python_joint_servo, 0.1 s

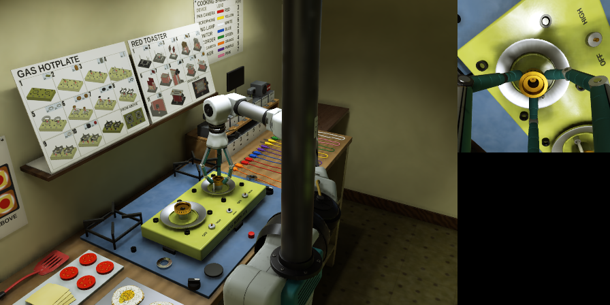R joints 107 68 -107 51 -84 90 45, 559 -630 111, 0 -1 -100, -46 89 -1, 39, tips 0 -27 199, 22 12 199, -23 13 199. Torso joints 342. Base. Camera -215 536 914, 47 -76 -44, -85 -52 -1
arm.servo_j([1.862, 1.180, -1.872, 0.889, -1.465, 1.562, 0.791])
arm.gripper.move(0.039)
arm.move_thumb(0.000, -0.027, 0.199)
arm.move_index(0.022, 0.012, 0.199)
arm.move_middle(-0.023, 0.013, 0.199)
torso.move(0.342)
base.move(0.000, 0.000, 0.000)

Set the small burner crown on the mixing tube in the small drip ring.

arm.gripper.move(0.041)
arm.move_thumb(0.000, -0.028, 0.199)
arm.move_index(0.023, 0.013, 0.199)
arm.move_middle(-0.025, 0.013, 0.199)
